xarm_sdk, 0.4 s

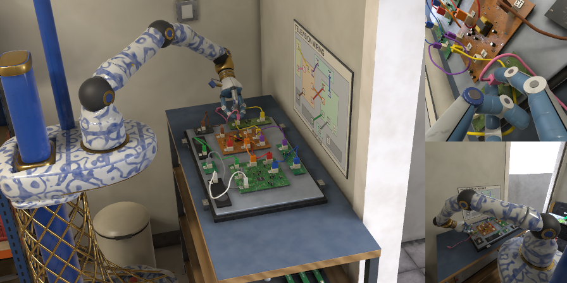R 545 161 70, 1 -78 -62, -9 62 -78, 18, tips 0 28 102, 11 0 147, -12 0 148. Base. Camera 107 -1742 1053, 15 86 -49, 98 -21 -6
arm.set_servo_cartesian([545.2, 160.7, 70.4, -128.5, -3.7, -176.0])
arm.set_gripper_position(107)
arm.move_thumb(0.0, 27.9, 101.7)
arm.move_index(10.6, -0.2, 147.2)
arm.move_middle(-12.3, -0.4, 147.9)
base.move(0.0, 0.0, 0.0)

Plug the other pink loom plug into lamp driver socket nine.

arm.set_servo_cartesian([544.4, 159.5, 69.0, -145.2, -2.2, -176.5])
arm.set_gripper_position(18)
arm.move_thumb(0.0, 27.9, 101.6)
arm.move_index(-1.9, 1.2, 142.6)
arm.move_middle(-0.1, -0.1, 143.4)
base.move(0.1, 0.0, 0.0)
